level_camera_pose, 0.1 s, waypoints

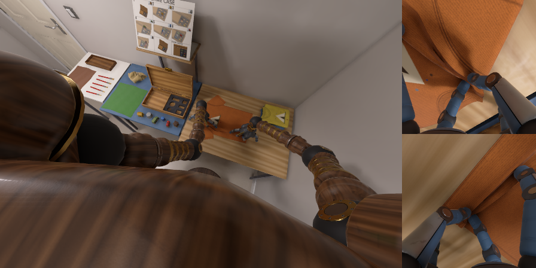R 373 1108 409, 0 100 0, 33 0 94, 0, tips 0 -8 178, 116 0 176, 0 11 179, -116 0 177. L 3 1108 540, 0 100 0, -33 0 -94, 0, tips 0 9 179, 139 0 161, 0 -11 179, -116 0 177. Base. Head 18 69. Camera 1127, 0 93 36, 100 0 0
R593777352500600500533500594000t500500500i500500500m500500500r500500500 L501777385500600500467500406000t500500500i500500500m500500500r500500500 B500500500 E500500

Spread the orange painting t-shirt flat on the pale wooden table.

Rt500520486i499500500m500469478 Lt500477485i501500499m500532477r499500499
